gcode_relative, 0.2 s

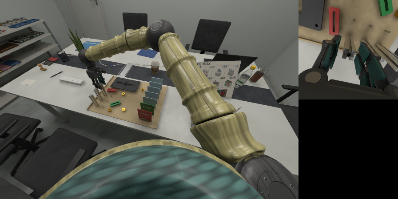R 818 190 132, -1 -1 -100, -85 52 0, 42. Base. Head -15 51. Camera 124 -20 709, 61 -16 -78, -26 -97 0

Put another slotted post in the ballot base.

G91 G1 X-0.3 Y-0.2 Z-13.5
